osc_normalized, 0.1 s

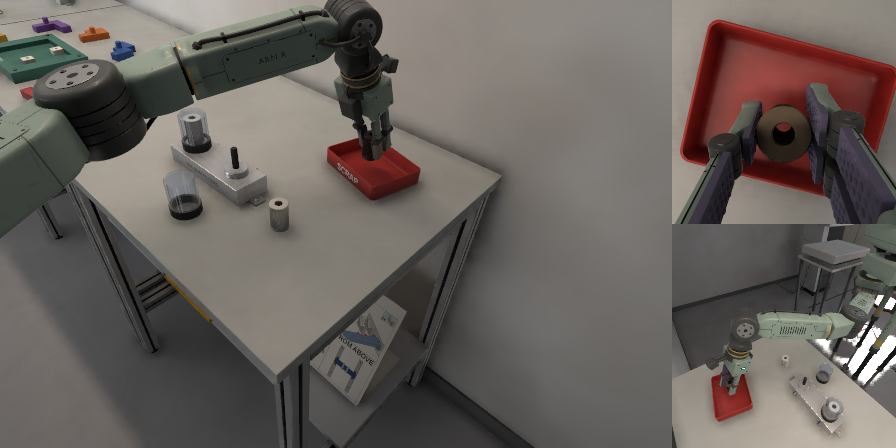R 937 274 921, 34 13 -93, 36 -93 0, 31. Base. Camera 534 -311 1326, 37 65 -66, 89 -46 5

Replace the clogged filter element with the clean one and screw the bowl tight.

[0.001, 0.000, -0.066, 0.000, 0.000, 0.000, 0.57, 0.000, 0.000, 0.000]
